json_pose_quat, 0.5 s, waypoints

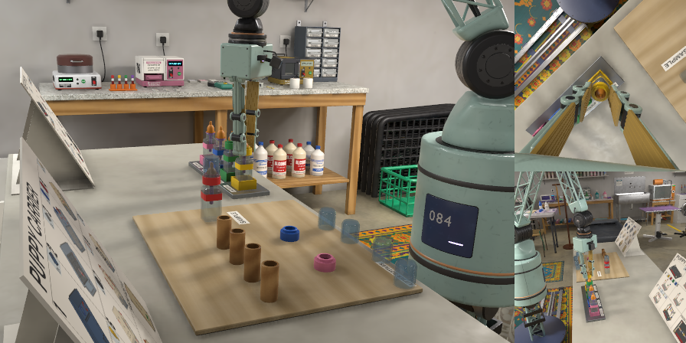R 350 -442 124, 0 -1 -100, 93 36 0, 36. Base. Camera 1223 564 418, -65 -71 -26, -74 67 3
{"arm": {"position": [0.350, -0.442, 0.124], "rotation": [0.002, 0.564, 0.826, -0.002], "gripper": 0.036}, "base": [0.000, 0.000, 0.000]}

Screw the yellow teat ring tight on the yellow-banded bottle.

{"arm": {"rotation": [0.002, 0.680, 0.734, -0.003], "gripper": 0.034}, "base": [0.000, -0.001, 0.000]}
